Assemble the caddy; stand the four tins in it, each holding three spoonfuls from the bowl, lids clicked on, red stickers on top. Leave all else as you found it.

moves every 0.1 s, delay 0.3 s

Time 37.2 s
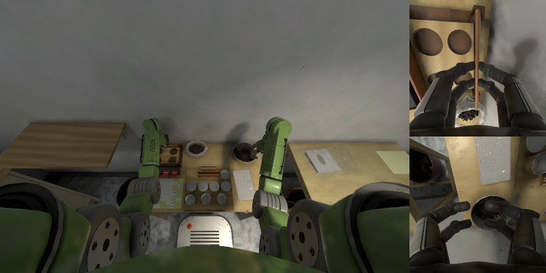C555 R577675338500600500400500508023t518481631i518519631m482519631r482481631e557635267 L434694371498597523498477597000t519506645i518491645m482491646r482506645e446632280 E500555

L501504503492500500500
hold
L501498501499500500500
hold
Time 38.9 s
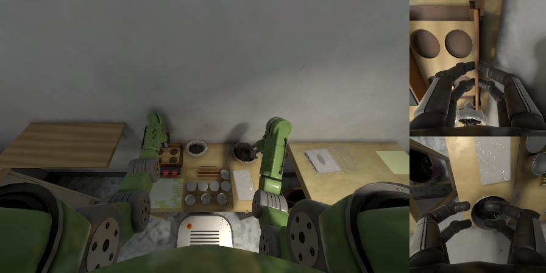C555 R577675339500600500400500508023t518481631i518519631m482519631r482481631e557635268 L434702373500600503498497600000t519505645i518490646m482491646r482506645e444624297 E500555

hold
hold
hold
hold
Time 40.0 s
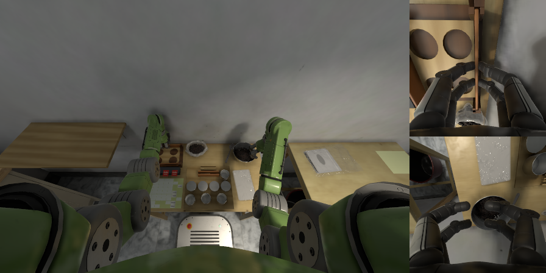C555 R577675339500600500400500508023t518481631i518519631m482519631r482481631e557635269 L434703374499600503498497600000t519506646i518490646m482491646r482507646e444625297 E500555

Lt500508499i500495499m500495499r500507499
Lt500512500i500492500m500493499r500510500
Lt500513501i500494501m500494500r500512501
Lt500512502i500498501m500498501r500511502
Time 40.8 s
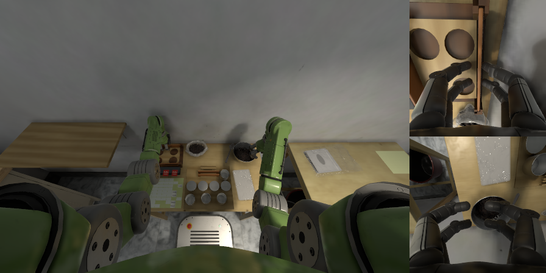C555 R577674339500600500400500508023t518481631i518519631m482519631r482481631e557635269 L434704373500600504498496600018t519515646i518481646m482482646r482516646e445626296 E500555

L517463491497501501500t500484493i500524489m500525488r500475489
L532476478496501500500t500473486i500538477m500538477r500462477
L544490470495501500500i500531480r500468480
L549497467494500500500t500485492i500520489m500522487r500477487
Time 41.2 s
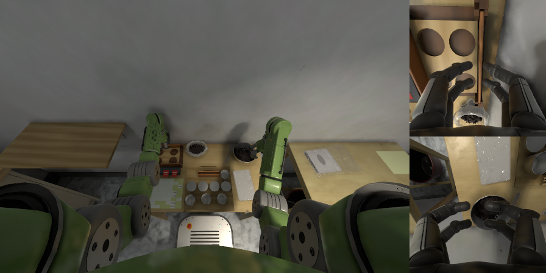C555 R577675338500600499400500508023t518481631i518519631m482519631r482481631e558635267 L437695370499600502498498600012t519515645i518486645m482488645r482515645e447625291 E500555

L550498467494500500500t500508504i500489506m500489506r500508505
L550499467495501499500
L550498468495501499500
Re500501501 L550498467495500499500e514499486
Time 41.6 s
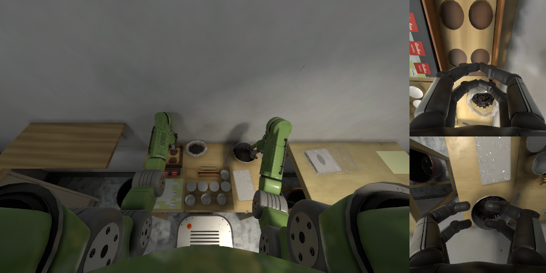C555 R577675338500600500400500508023t518481631i518519631m482519631r482481631e557635267 L454691358499600496499504600000t519507643i518497641m482496641r482506642e454629282 E500555

L550498467495500499500m500498500
L551498467495500499500
L550498468495501499500
L547498469496501499500
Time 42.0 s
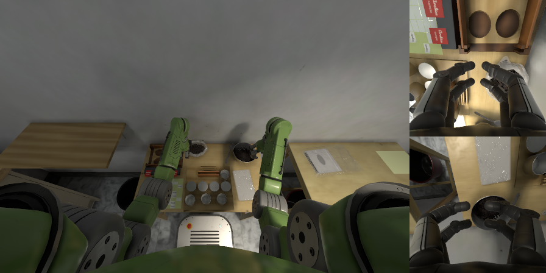C555 R577675338500600500400500508023t518481631i518519631m482519631r482481631e557636267 L476691345499599490499510599012t519514646i518487646m482486647r482514646e460630275 E500555

L543499471496500499500
L533499477496500499500
L522498485
L511499492
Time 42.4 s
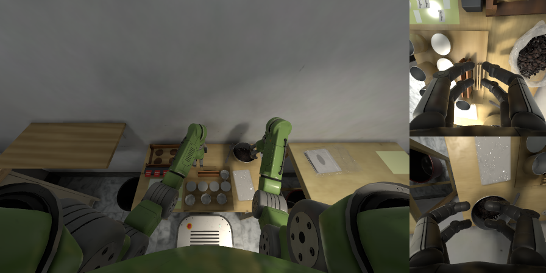C555 R577675338500600500400500508023t518481631i518519631m482519631r482481631e557636268 L494690333499599485500515599012t519515646i518486646m482486646r482514647e464630272 E500555

hold
hold
hold
hold
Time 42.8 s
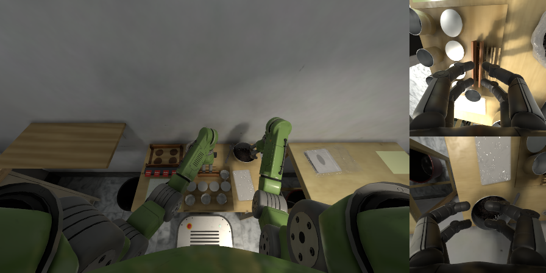C555 R577675338500600500400500508023t518481631i518519631m482519631r482481631e557636268 L504690326500598481501519598012t519515646i518486646m482486646r482514647e467630271 E500555

hold
hold
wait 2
L502507500
L504514500
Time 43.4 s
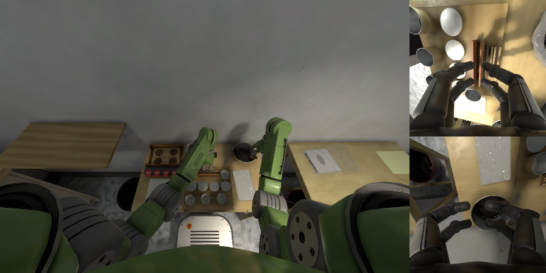C555 R577675338500600500400500508023t518481631i518519631m482519631r482481631e557636268 L504690326500598481501519598012t519515646i518486646m482486646r482514647e467631271 E500555

L504517500
L503516500
L502513499
L500511498
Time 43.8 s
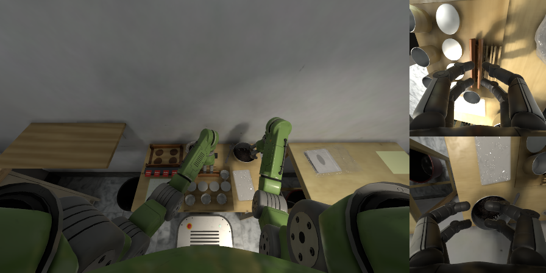C555 R577675338500600500400500508023t518481631i518519631m482519631r482481631e557636268 L506694327500598481501519598012t519515646i518486646m482486646r482514647e467631271 E500555

L499509499
L499508500
L499506501
L499505501
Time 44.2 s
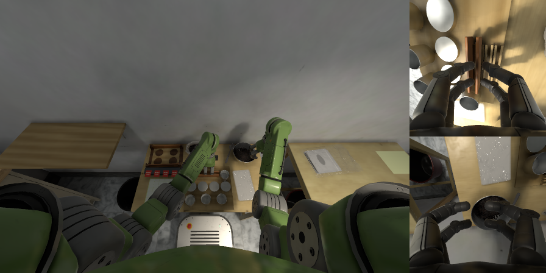C555 R577675338500600500400500508023t518481631i518519631m482519631r482481631e557636267 L506700326500598481501519598012t519515646i518486646m482486646r482514647e468633272 E500555

L500503502
L500502501
L499502500
Lt500498500i500502500m500502500r500497500
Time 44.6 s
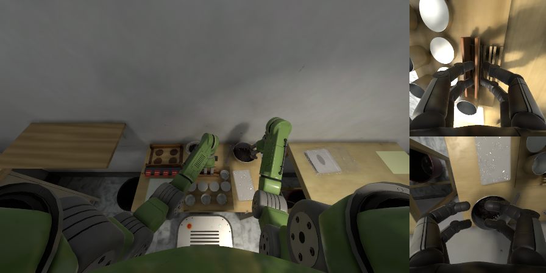C555 R577675338500600500400500508023t518481631i518519631m482519631r482481631e557636268 L507703328500598481501519598012t519515646i518486646m482486646r482514647e468634273 E500555

L499499497t500496500i500504500m500505500r500495500
L499498496t500496500r500495500
L499499497t500496500i500499500m500505500r500495500
Lt500496500m500505500r500495500
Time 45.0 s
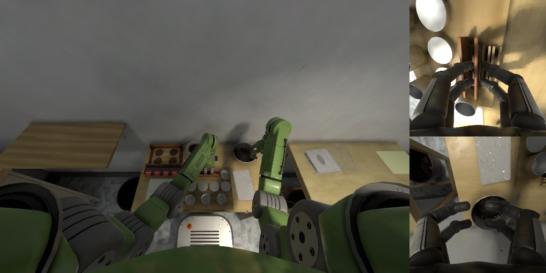C555 R577675338500600500400500508023t518481631i518519631m482519631r482481631e557636268 L506703328500598481501519598011t519514646i518486646m482486647r482513647e468634273 E500555

Lt500496500m500501500r500500499
Lt499500500i500501500m500503499r500498499
Lt500493496i500513495m500515493r500486493
Lt500485492i500525488m500527486r500475487
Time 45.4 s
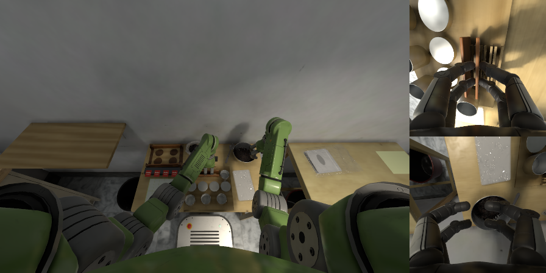C555 R577675338500600500400500508023t518481631i518519631m482519631r482481631e557636268 L506703327500598481501519598006t519509647i518487646m482490648r482509647e468634272 E500555

Lt500479488i500530483m500533479r500468480
Lt500480489i500528484m500532480r500469481
L499496499
L500493500
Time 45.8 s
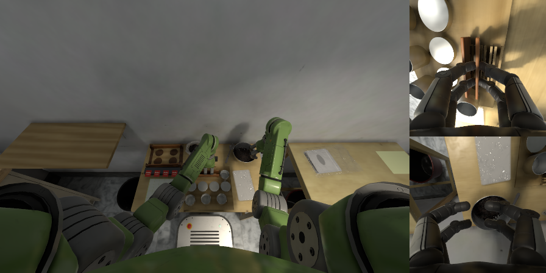C555 R577675338500600500400500508023t518481631i518519631m482519631r482481631e557636268 L506703327500598481501519598000t518507646i518491645m482491647r482507646e468634272 E500555

L500489501
L500486502t500481489
L499480502
L498474504500499501500
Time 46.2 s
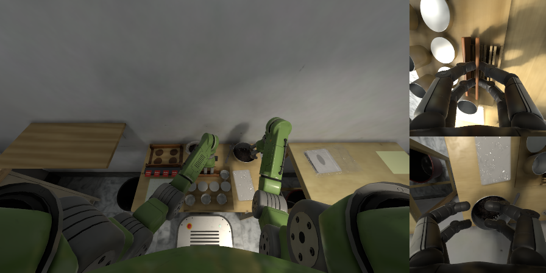C555 R577675338500600500400500508023t518481631i518519631m482519631r482481631e557636268 L507701327500598481501519598000t518507645i518491645m482492646r482507646e468633272 E500555

L492471508500491501500
L483472514501482502500
L470482520503468503500
L460493525504457504500
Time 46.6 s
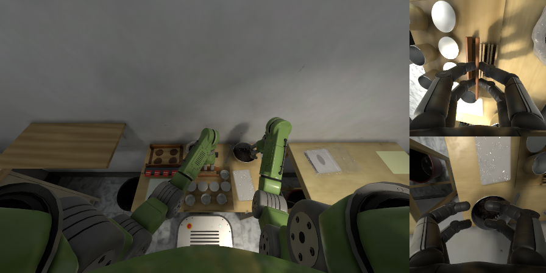C555 R577675338500600500400500508023t518481631i518519631m482519631r482481631e557636268 L505691330500598482495518598000t518507645i518491645m482492646r482507646e468630273 E500555

L454499528504450505500
L453499529505448505500
L454499528505448506500
L456499528505450506500
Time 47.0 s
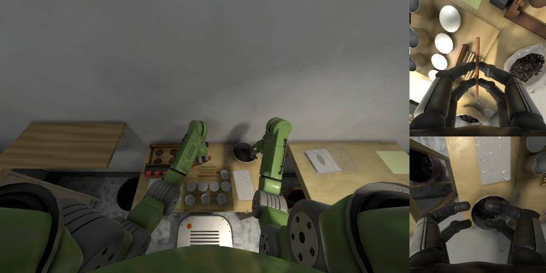C555 R577675338500600500400500508023t518481631i518519631m482519631r482481631e557636268 L490686340504599488441512580000t518507645i518491645m482492646r482507646e462631275 E500555

L461499524504456505500
L468500519504465504500
L479505512503477503500
L489509506502487501500
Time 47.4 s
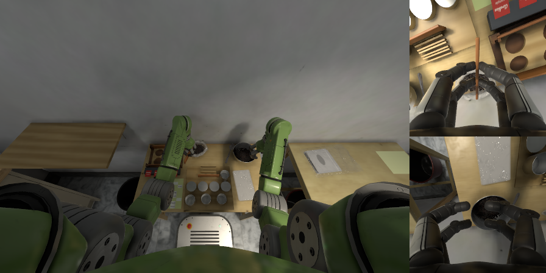C555 R577675338500600500400500508023t518481631i518519631m482519631r482481631e557636267 L474686351503600496404504528000t518507645i518491645m482492646r482507646e459633278 E500555

L496507501
L499502500
hold
hold
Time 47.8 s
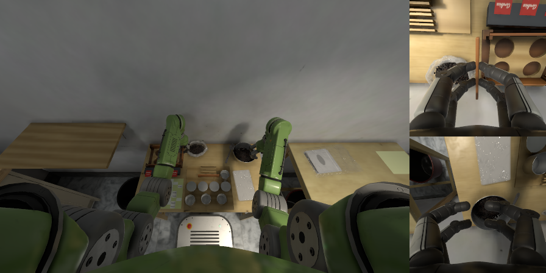C555 R577675338500600500400500508023t518481631i518519631m482519631r482481631e557636267 L466689356501600500400501498000t518507645i518491645m482492646r482507646e456634280 E500555

hold
hold
hold
hold
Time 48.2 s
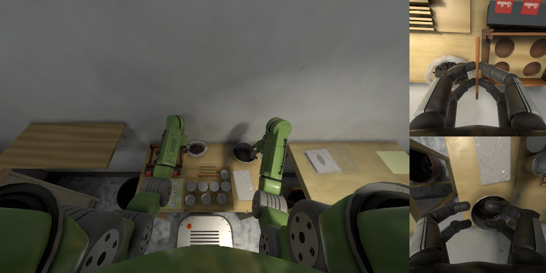C555 R577675338500600500400500508023t518481631i518519631m482519631r482481631e557636267 L466689356500600500400500498000t518507645i518491645m482492646r482507646e456634280 E500555

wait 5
L496502498498499508500
L493504498497498515500t500474483i500536475m500541470r500461472
L492504498496498517500t500472482i500538473m500543467r500459469
L493504498496498515500t500472481i500539472m500543466
L496504499498499509500
L498504499
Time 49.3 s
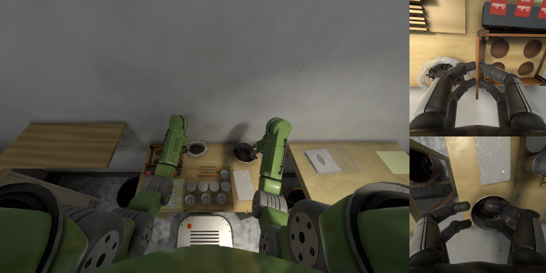C555 R577675338500600500400500508023t518481631i518519631m482519631r482481631e557636267 L464690356490599497401490497000t518507645i518491645m482492646r482507646e458633281 E500555

L499504498
L499504499
L500502500500502500500
L501501500500503500500
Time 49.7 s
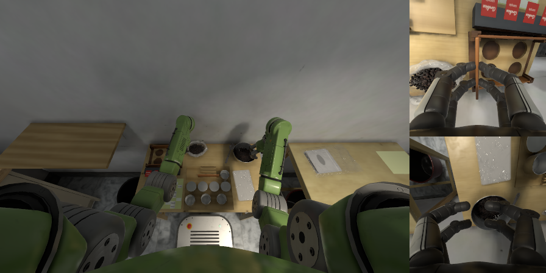C555 R577675338500600500400500508023t518481631i518519631m482519631r482481631e557636267 L462692355476597493403476496000t518506645i518491645m482492646r482507646e460632284 E500555

L502502501500503500500
L502502502500503500500
L501501503
L500502502500500499500
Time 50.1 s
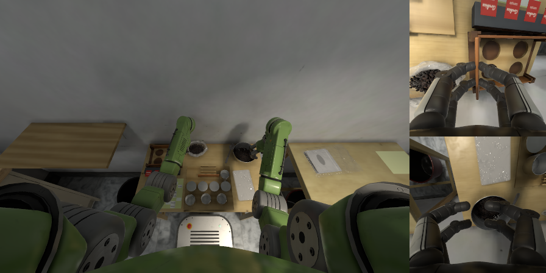C555 R577675338500600500400500508023t518481631i518519631m482519631r482481631e557636268 L462693356476597494403476498000t518506645i518491645m482492646r482507646e461632284 E500555

L499503500502500499500
L499503498503500499500
L500503497502499499500
L501503498501498500500
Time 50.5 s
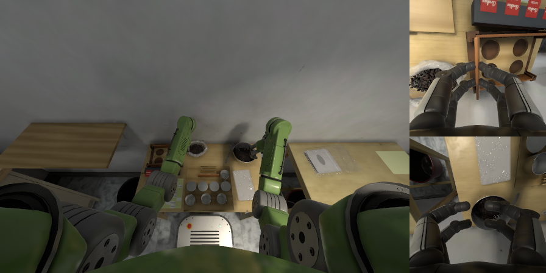C555 R577675338500600500400500508023t518481631i518519631m482519631r482481631e557636268 L463694357475597495403475500000t519506645i518491645m482492646r482507646e461632285 E500555

L501502499500497499500
L500502499500497497500
L496503498501499491500
L492504498501500486500
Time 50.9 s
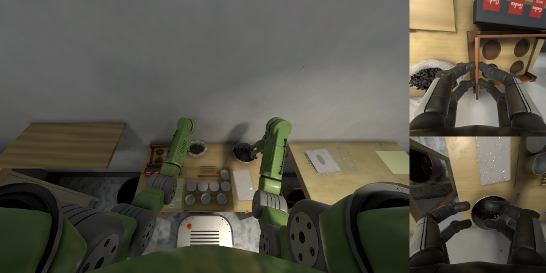C555 R577675338500600500400500508023t518481631i518519631m482519631r482481631e557636268 L463694357475597499403475497000t518506645i518491645m482492646r482507646e461633283 E500555

L490507498501501484500t500473482i499539471
L491509498501501486500
L493509498501500491500m500542468r500459468
hold
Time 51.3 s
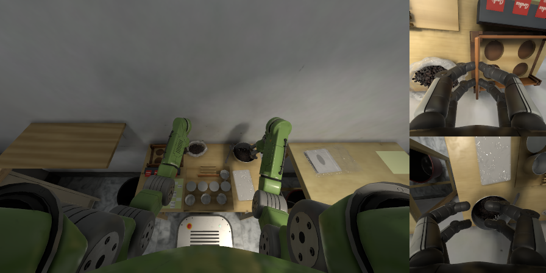C555 R577675338500600500400500508023t518481631i518519631m482519631r482481631e557636268 L462694357489599499401489495000t519506645i518491645m482492646r482507646e456635281 E500555

hold
hold
L498502498
L499496498499500500500
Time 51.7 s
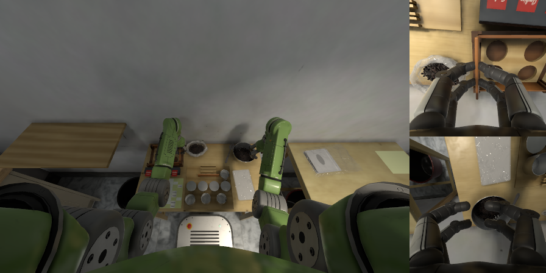C555 R577675339500600500400500508023t518481631i518519631m482519631r482481631e557636269 L460694358500600501400500496000t519506644i518491645m482492646r482507645e454635281 E500555

L504490499
L511486498
L515488497
L515492497
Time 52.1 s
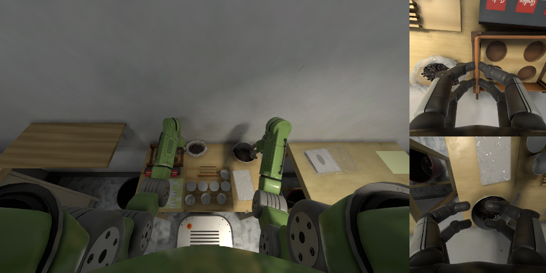C555 R577675338500600500400500508023t518481631i518519631m482519631r482481631e557636268 L460694356500600500400500496000t519506644i518491645m482492646r482507645e454635280 E500555

L509496499
hold
hold
hold
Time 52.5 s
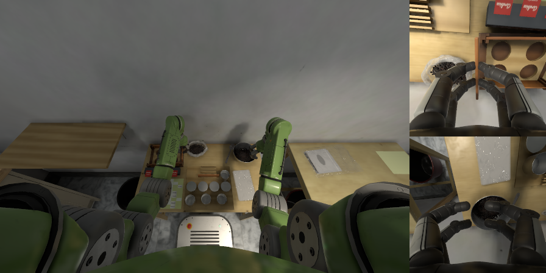C555 R577675338500600500400500508023t518481631i518519631m482519631r482481631e557636268 L466689356500600500400500496000t519506644i518491645m482492646r482507645e456634280 E500555

L500499499
hold
hold
hold
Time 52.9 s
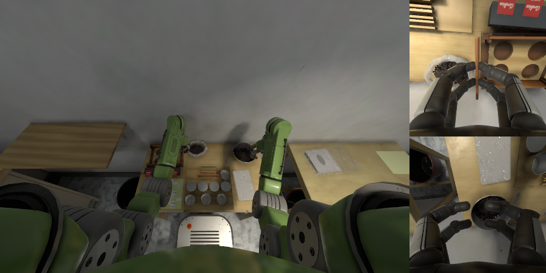C555 R577675338500600499400500508023t518481631i518519631m482519631r482481631e557636267 L467689356500600500400500496000t519506644i518491645m482492646r482507645e456634280 E500555

hold
hold
hold
hold
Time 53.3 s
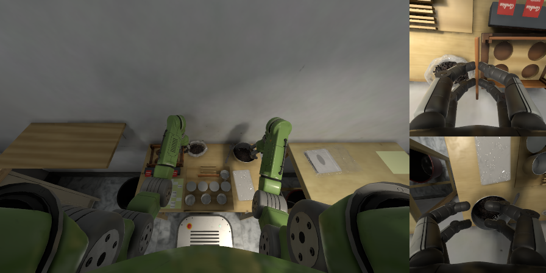C555 R577675338500600500400500508023t518481631i518519631m482519631r482481631e557636268 L467689356500600500400500496000t519506644i518491645m482492646r482507645e456634280 E500555

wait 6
L496502500498499507500
L492504501496499514500
L492505502495498517500
L493505502496498515500
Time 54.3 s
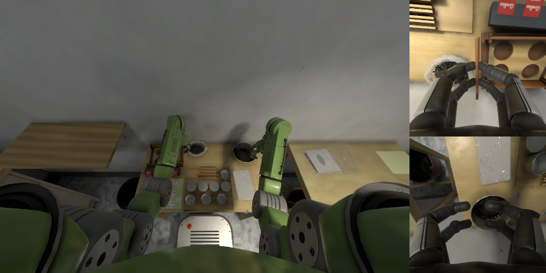C555 R577675338500600500400500508023t518481631i518519631m482519631r482481631e557636267 L467689356500600500400500496000t519506644i518491645m482492646r482507645e456634280 E500555

L496504501498499509500
L498503499
L499504498500500501500
L500504499
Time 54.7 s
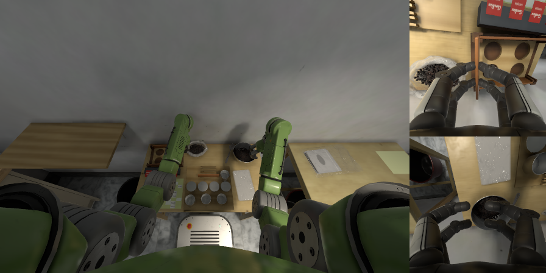C555 R577675338500600500400500508023t518481631i518519631m482519631r482481631e557636267 L463692357478597493403477494000t519506644i518491645m482492646r482507645e461631286 E500555

L501502500500502500500
L502500501500503500500
L502501501500504500500
L501501502
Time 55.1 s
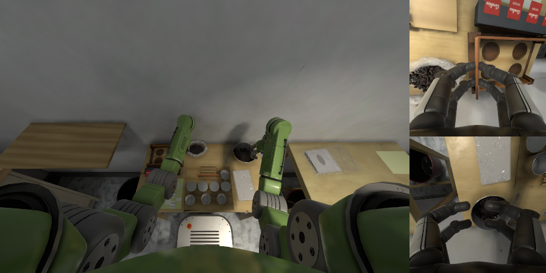C555 R577675338500600500400500508023t518481631i518519631m482519631r482481631e557636267 L463693357476597492403475494000t519506644i518491645m482492646r482507645e461631286 E500555

hold
L499501501
L498502500502500499500
L499503498504500499500
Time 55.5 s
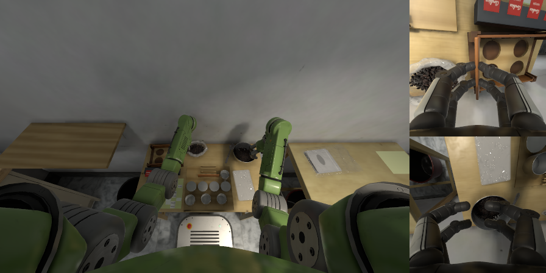C555 R577675338500600500400500508023t518481631i518519631m482519631r482481631e557636268 L463693358475597494403475498000t519506644i518491645m482492646r482507645e461631287 E500555

L500502498503499500500
L501502499502497500500
L500501499501497499500
L499501499500498497500
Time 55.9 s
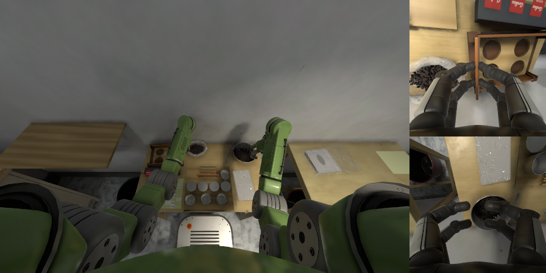C555 R577675338500600500400500508023t518481631i518519631m482519631r482481631e557636268 L463694358476597497403476497000t519506644i518491645m482492646r482507645e461632285 E500555

L495502499500499492500
L492503498501500487500
L490505497502500484500
L491506497502500486500
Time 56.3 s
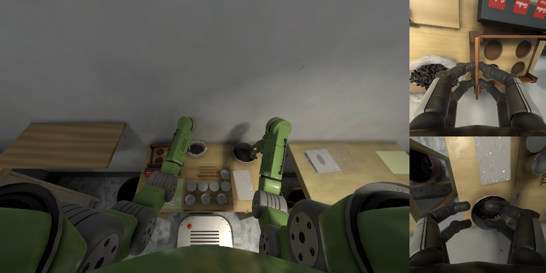C555 R577675338500600500400500508023t518481631i518519631m482519631r482481631e557636268 L464694358477597497403477494000t519506645i518491645m482492646r482507645e461632285 E500555

L493506497502500491500
hold
hold
hold
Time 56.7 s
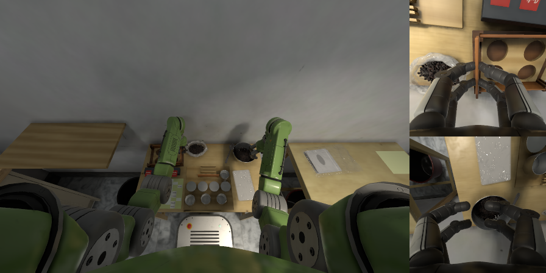C555 R577675338500600500400500508023t518481631i518519631m482519631r482481631e557636268 L462695358497600499400497493000t519506644i518491644m482492646r482507645e455634282 E500555

hold
L499505497501500501500
hold
hold
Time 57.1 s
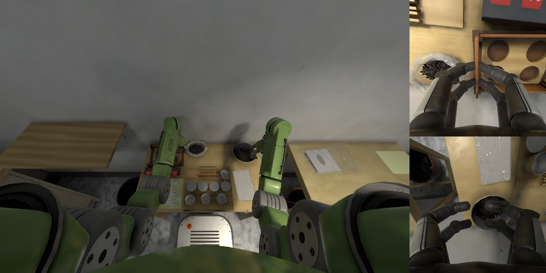C555 R577675338500600500400500508023t518481631i518519631m482519631r482481631e557636268 L461695358501600499400501493000t519506644i518491644m482492646r482507646e454634282 E500555

hold
hold
hold
L498503497i500539473m500542467
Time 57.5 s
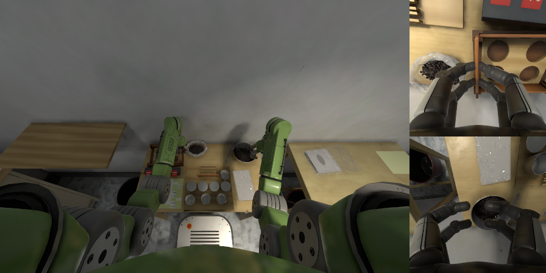C555 R577675338500600500400500508023t518481631i518519631m482519631r482481631e557636268 L461695358500600499400500493000t519506644i518491644m482492646r482507646e454634282 E500555

L498498497
L499491497
L505487498
L511486500
L514490500
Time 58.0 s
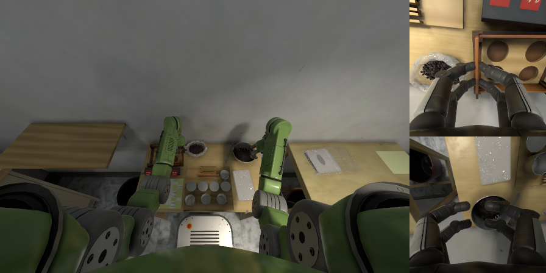C555 R577675338500600500400500508023t518481631i518519631m482519631r482481631e557636267 L461694358500600498400500494000t519506644i518491645m482492646r482507646e454634282 E500555

L514493500
L510496500
hold
hold
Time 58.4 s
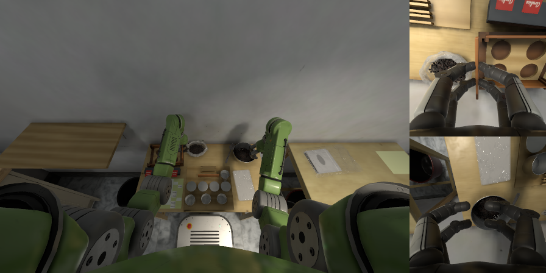C555 R577675338500600500400500508023t518481631i518519631m482519631r482481631e557636268 L466689358500600500400500494000t519506645i518491645m482492646r482507646e457634282 E500555

hold
hold
hold
hold
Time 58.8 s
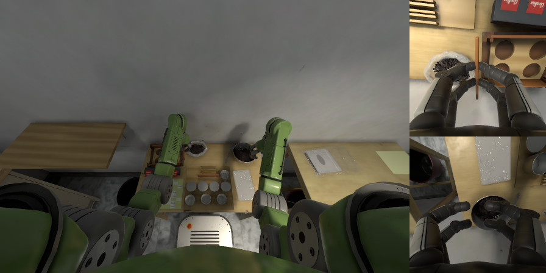C555 R577675338500600500400500508023t518481631i518519631m482519631r482481631e557636267 L467689358500600500400500493000t519506645i518491645m482492646r482507646e457633282 E500555

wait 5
L495502500498499507500
L491505501496498514500
L491505501496498516500
L492504501497499515500
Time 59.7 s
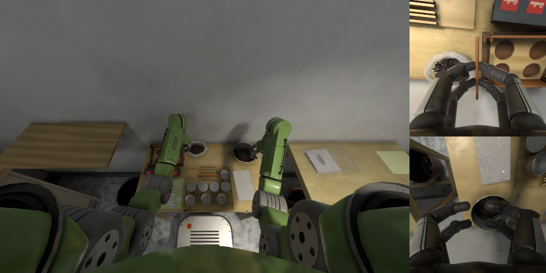C555 R577675338500600500400500508023t518481631i518519631m482519631r482481631e557636267 L467689358499600499400499493000t519506645i518491645m482492646r482507646e457633282 E500555

L495504500498499509500
L498503499
L499504498500500501500
L500504499
